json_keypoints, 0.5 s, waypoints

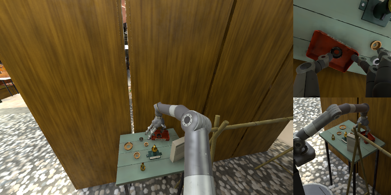R 722 -71 73, 0 0 -100, -26 96 0, 56, tips 0 -41 176, 30 109 169, 0 39 178, -30 108 169. Base. Camera 31 143 776, 90 -14 -42, -15 -99 0
{"arm": {"points": [721.5, -71.6, 192.9, 731.7, -107.9, 72.7, 711.6, -34.2, 73.0], "thumb": [0.0, -41.2, 175.6], "index": [30.3, 108.9, 168.8], "middle": [0.0, 38.5, 178.0], "ring": [-30.3, 108.0, 169.3]}, "base": [0.0, 0.0, 0.000]}

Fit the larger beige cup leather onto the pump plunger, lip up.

{"arm": {"points": [611.4, 79.7, 196.0, 623.6, 44.7, 75.4, 596.8, 118.0, 76.7], "thumb": [0.0, -41.7, 175.7], "index": [30.3, 125.4, 156.1], "middle": [0.0, 38.4, 178.0], "ring": [-30.3, 124.7, 157.2]}}
